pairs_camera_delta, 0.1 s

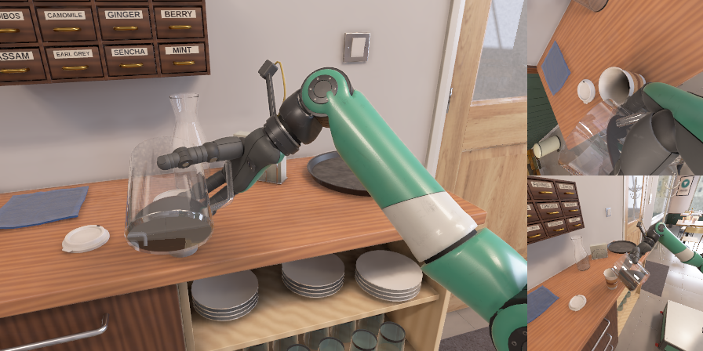R -136 16 558, -90 31 -31, -9 57 82, 108, tips 22 -5 154, 30 123 155, 6 122 155. Camera 1305, -2 -93 -38

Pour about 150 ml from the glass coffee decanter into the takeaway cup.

position x=+0 y=-1 z=+0 rotation rx=-0.1 ry=+0.0 rz=-0.1 grip=-15 thumb thumb_x=+4 thumb_y=+27 thumb_z=+3 index index_x=-1 index_y=-19 index_z=+3 middle middle_x=+0 middle_y=-8 middle_z=+0
